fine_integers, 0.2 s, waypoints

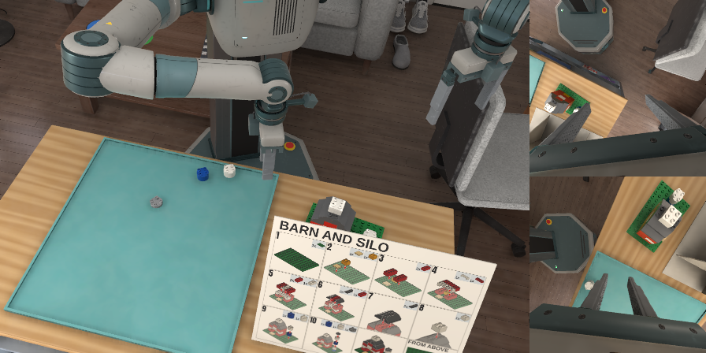R 508 -101 151, 1 1 -100, 99 -17 1, 46. L 549 330 288, 0 0 -100, -15 99 0, 128. Base. Camera 1213 -349 1064, -58 20 -79, 26 96 6
50787,-10135,15082,23985,20240,192,4580,54857,33031,28789,-2372,31326,20,12800,0,0,0

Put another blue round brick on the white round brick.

46244,-15559,13919,22917,21496,-42,4580,54880,33044,28766,-2375,31322,41,12800,3,1,-1
